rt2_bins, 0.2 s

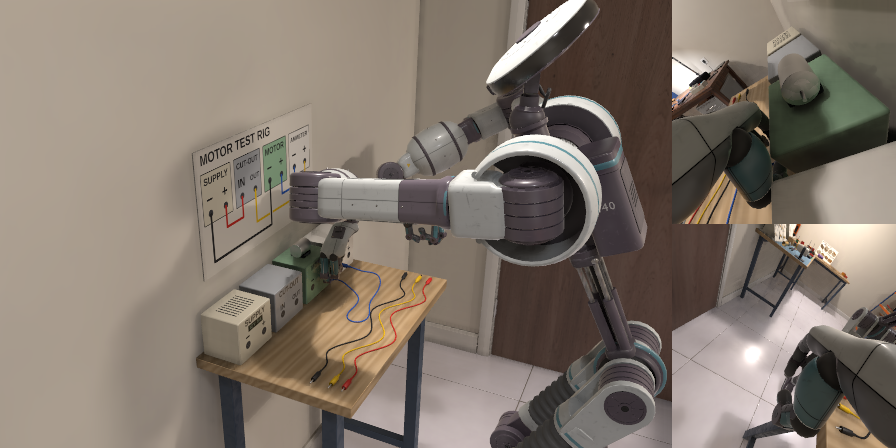R 486 -457 40, 0 0 -100, -100 0 0, 12, tips 24 35 133, 26 81 135, 9 54 93. L 640 -122 35, 1 0 -100, 17 -98 0, 0, tips 21 -46 133, 29 -71 136, 9 -56 79. Base. Camera -127 1365 931, 42 -82 -40, -89 -45 0

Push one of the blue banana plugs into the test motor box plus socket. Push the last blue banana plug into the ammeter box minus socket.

0 128 128 128 128 128 128 230 128 128 128 128 128 128 128 128 128 127 128 129 128 128 128 255 128 129 128 128 127 128 128 128 128 128 128 128
